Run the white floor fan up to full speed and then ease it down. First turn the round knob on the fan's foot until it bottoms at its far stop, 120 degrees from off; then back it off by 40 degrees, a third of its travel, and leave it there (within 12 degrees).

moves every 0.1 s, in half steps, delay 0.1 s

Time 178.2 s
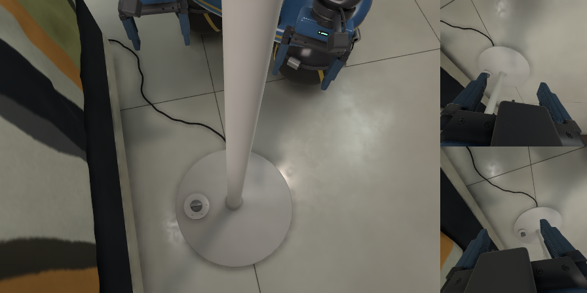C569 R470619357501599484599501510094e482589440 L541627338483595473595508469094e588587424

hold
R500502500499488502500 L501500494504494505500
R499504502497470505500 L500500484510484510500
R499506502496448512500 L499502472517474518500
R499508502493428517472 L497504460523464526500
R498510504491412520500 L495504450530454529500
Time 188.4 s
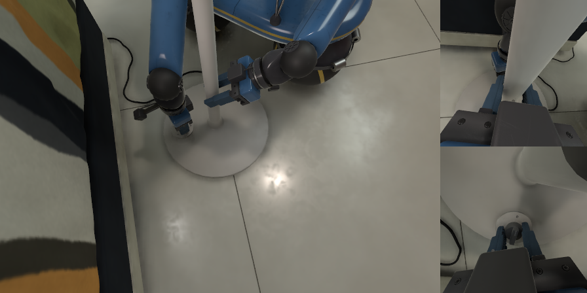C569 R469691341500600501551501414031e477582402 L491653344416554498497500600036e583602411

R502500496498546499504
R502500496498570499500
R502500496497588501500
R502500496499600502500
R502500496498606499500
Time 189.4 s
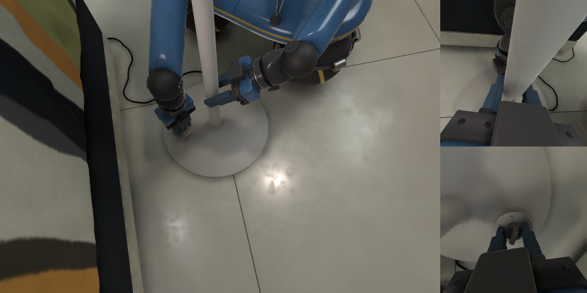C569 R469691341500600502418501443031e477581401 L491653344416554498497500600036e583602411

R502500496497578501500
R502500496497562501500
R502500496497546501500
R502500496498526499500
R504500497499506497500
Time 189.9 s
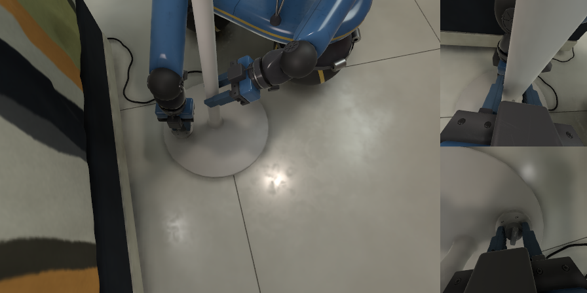C569 R469691341499600500400499506031e478582402 L491653344416554498497500600036e583602411

R503500499500482500500
R503500499500458500500
R503500499499440497500
R503500499499432497500
R503500499501438498500
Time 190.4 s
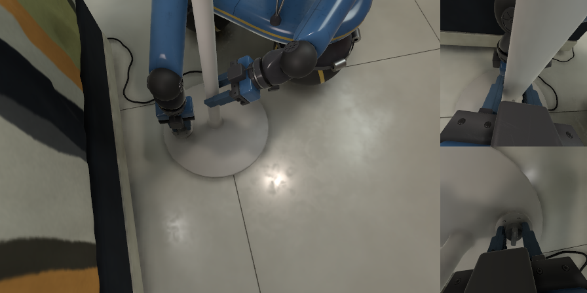C569 R469691341500600500402500482031e478582402 L491653344416554498497500600036e583602411

R503500499500450500500
R501500498498466499500
R501500498498480499525
R501498498
R501498498500496500500
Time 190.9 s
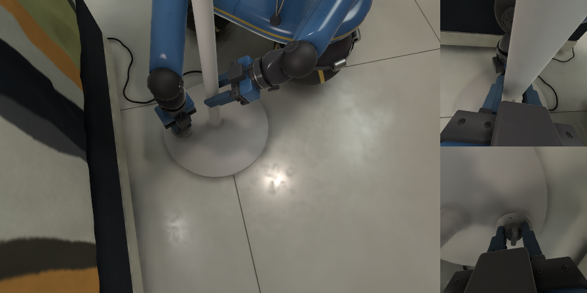C569 R469691341500600500417500444031e478582402 L491653344416554498497500600036e583602411

hold
hold
hold
hold
hold
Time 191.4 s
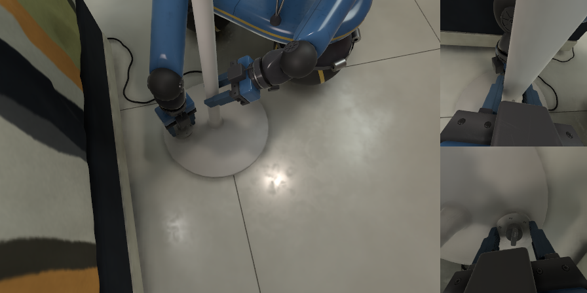C569 R470691340500600500418500443056e478582402 L491653344416554498497500600036e583602411

R497490505498500499500
R494478511496500500500
R491468516493500501500
R491458518491500500500
R491452525488500501500
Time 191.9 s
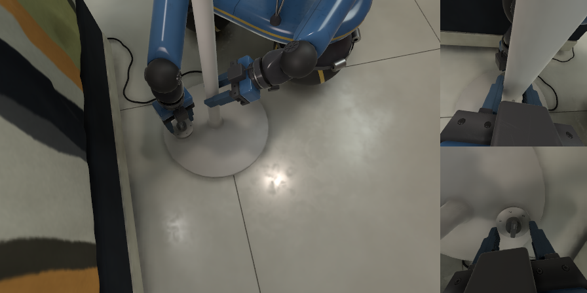C569 R468686342500600497418498443056e479590414 L491653344416554498497500600036e583602411

R492442532485500503500
R492436536482500504538
R492426544480500503500 L503500490
R493418551476500503500 L503498481
R496416554474500502500 L506496464
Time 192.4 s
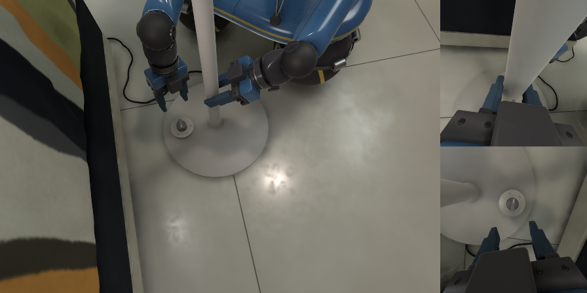C569 R466669351498598482418488444056e482601440 L491653344416554498497500600036e582602411

R497416557476500503500 L511494442
R499422549478500504500 L518494421
R500438538482500504500 L518498412
R499458527487500502500 L514498415
R499480515 L512498409
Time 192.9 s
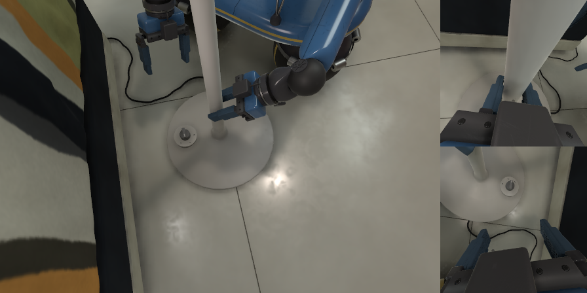C569 R465648365495592461419473449094e487602466 L494652333416554500500499600036e577603403

L513498412
L516498411
L517498409
L517498409
L516498411
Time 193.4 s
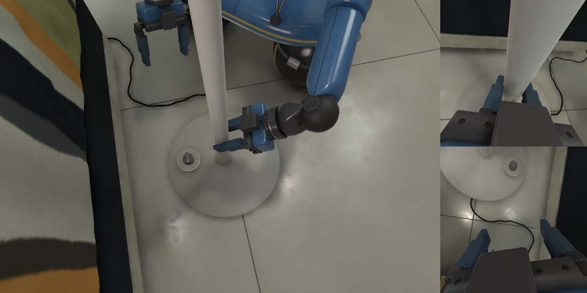C569 R465645367494591458419472449094e488602468 L497652313416554500500500600036e571602387

L517500414
L517498418
L516500424
L515500431
L514500440
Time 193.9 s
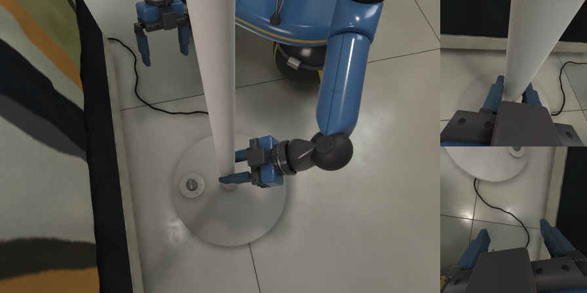C569 R465645367494591458419472449094e488602468 L500652294416554500499500600036e568597369

L513500446
L511500454
L510500460
L510500469
hold
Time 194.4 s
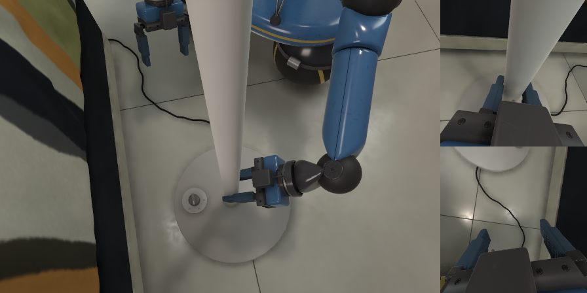C569 R465645367494591458419472449094e488602468 L502652285416554500499500600036e567592358

L508502489
L507504495
R498500499 L508506502
L508506502
hold
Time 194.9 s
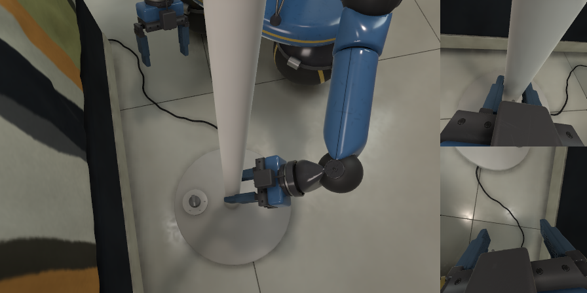C569 R465645367495591458419472449094e488602468 L503652285416554498498501600036e567593360

L503502495501500498540
R500500500 L503500495501498498540
L503500495500498500540
L502500496502500501540
L500500500502500501540
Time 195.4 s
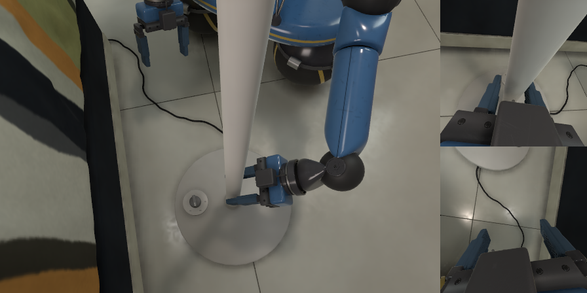C569 R465645367494591458419472449094e488602468 L504653285416554497497501600052e568594360

L500498500500500500527
hold
hold
hold
L521486500
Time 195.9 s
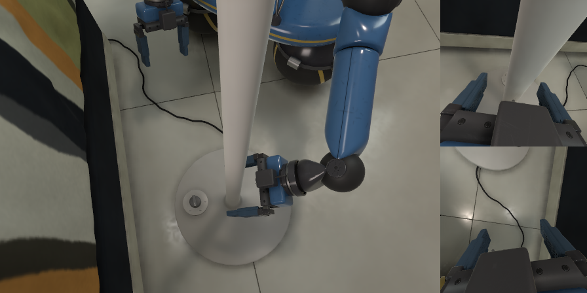C569 R465645367494591458419472449094e488602468 L504652285416554498497500600093e567593360

R500500500 L544472503
L568458509
L582446512
L584444518
L575448520
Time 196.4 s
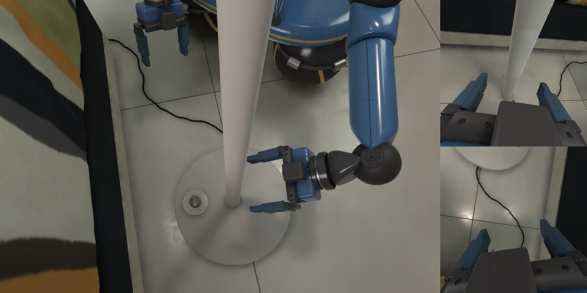C569 R465645367495591458419472449094e488602468 L518643287416554497497500600093e573596367

L559458521
L542470516
L522486510
hold
hold
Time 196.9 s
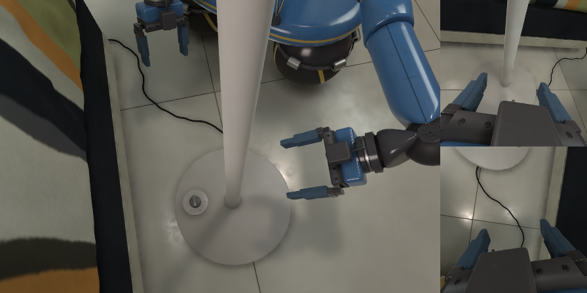C569 R465645367494591458419472449094e488602468 L532634291416554497497500600093e577599372

hold
hold
hold
hold
hold
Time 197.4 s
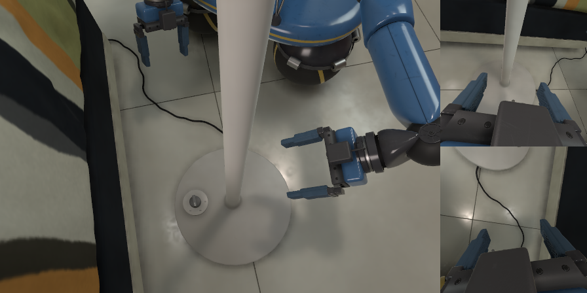C569 R465645367494591458419472449094e488602468 L532634291416554498497500600093e577598372

hold
hold
hold
hold
hold
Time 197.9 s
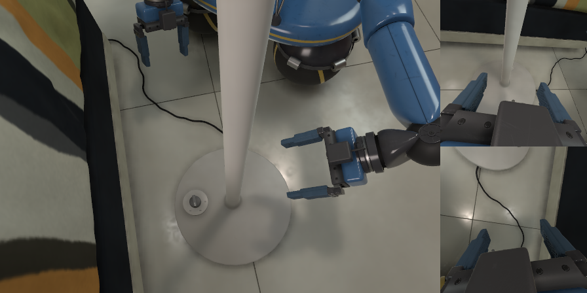C569 R465645367494591458419472449094e488602468 L532634291416554498497500600093e577598372

hold
hold
hold
hold
hold
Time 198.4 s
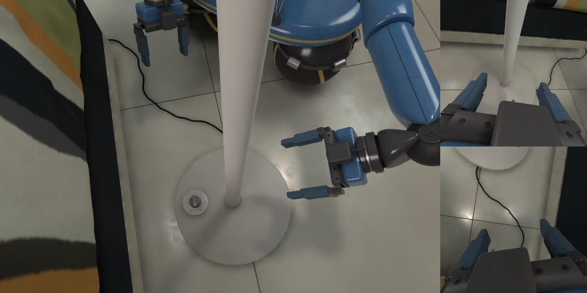C569 R465645367494591458419472449094e488602468 L532634291416554498497500600093e577598372

hold
hold
hold
hold
hold
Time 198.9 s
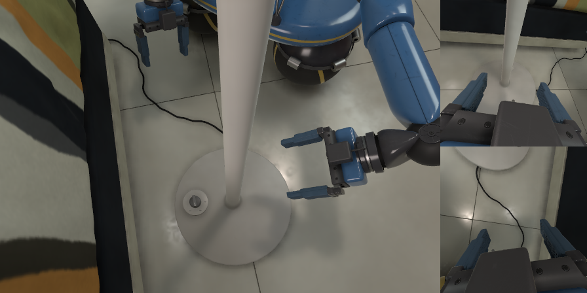C569 R465645367494591458419472449094e488602468 L532634291416554498497500600093e577598372

done
